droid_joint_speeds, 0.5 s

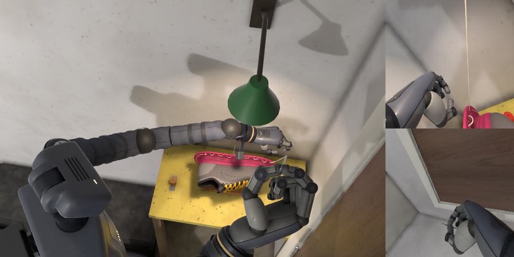R joints 117 46 -24 101 44 -68 148, 356 -291 1025, 37 60 71, 82 -57 6, 0, tips 16 39 106, 19 50 108, 6 44 69, -10 41 61, -21 40 55. L joints 55 10 -40 61 48 -32 -7, 773 11 240, 44 -34 -83, -71 43 -55, 5, tips 17 -33 106, 18 -62 108, 6 -43 74, -10 -40 66, -22 -39 59. Torso joints 769. Base. Camera 119 -448 1487, 28 47 -83, 87 -50 1

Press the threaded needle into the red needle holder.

[0.03, -0.01, 0.00, -0.03, 0.00, 0.00, -0.02, 1.00, 0.000, 0.000, 0.000, 0.000, 0.000, 0.000, 0.000, 0.000, 0.000, 0.000, 0.000, 0.000, 0.000, 0.000, 0.000, 0.00, 0.00, 0.00, 0.00, 0.00, 0.00, 0.00, 0.95, 0.000, 0.000, 0.000, 0.000, 0.000, 0.000, 0.000, 0.000, 0.000, 0.000, 0.000, 0.000, 0.000, 0.000, 0.000, 0.000, 0.000, 0.000, 0.000]
